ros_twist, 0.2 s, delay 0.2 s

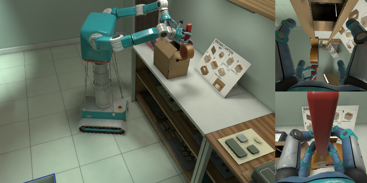R 688 -388 413, 83 43 -35, 7 -71 -70, 27, tips 0 -18 123, 22 0 122, 0 22 123, -19 0 122. L 589 -109 329, 30 -57 -76, 37 81 -45, 117, tips 0 65 123, 66 0 123, 0 -65 123, -66 0 123. Base. Camera 419 -1910 1112, -3 79 -61, 100 5 2

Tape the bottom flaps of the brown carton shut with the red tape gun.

right_twist: {linear: {x: 0.040, y: 0.066, z: -0.134}, angular: {x: -0.01, y: -0.02, z: -0.01}}
right_gripper: {position: 0.012}
right_thumb: {thumb_x: 0.000, thumb_y: 0.000, thumb_z: 0.000}
right_index: {index_x: 0.000, index_y: 0.000, index_z: 0.000}
right_middle: {middle_x: 0.000, middle_y: 0.000, middle_z: 0.000}
right_ring: {ring_x: 0.000, ring_y: 0.000, ring_z: 0.000}
left_twist: {linear: {x: 0.022, y: 0.010, z: -0.011}, angular: {x: 0.00, y: 0.00, z: 0.00}}
left_gripper: {position: 0.118}
left_thumb: {thumb_x: 0.000, thumb_y: 0.000, thumb_z: 0.000}
left_index: {index_x: 0.000, index_y: 0.000, index_z: 0.000}
left_middle: {middle_x: 0.000, middle_y: 0.000, middle_z: 0.000}
left_ring: {ring_x: 0.000, ring_y: 0.000, ring_z: 0.000}
cmd_vel: {linear: {x: 0.000, y: 0.000}, angular: {z: 0.00}}
